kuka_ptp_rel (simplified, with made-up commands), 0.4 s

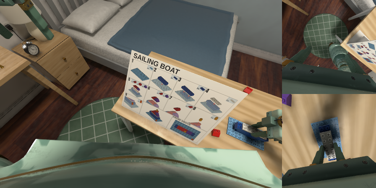R joints 65 104 -96 119 93 -61 -30, 256 -504 61, -1 0 -100, -91 41 1, 31. L joints 135 66 -102 112 158 -129 94, 419 329 380, 0 -1 -100, 0 -100 1, 110. Torso joints 283. Base. Camera 152 4 565, 46 2 -89, 5 -100 0

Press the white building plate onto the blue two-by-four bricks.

R: PTP_REL {A1 -0.01, A2 0.16, A3 0.02, A4 0.40, A5 -0.36, A6 -0.05, A7 0.45}
R: GRIP(41.9)
L: PTP_REL {A1 0.04, A2 0.32, A3 0.01, A4 0.12, A5 0.00, A6 -0.08, A7 -0.11}
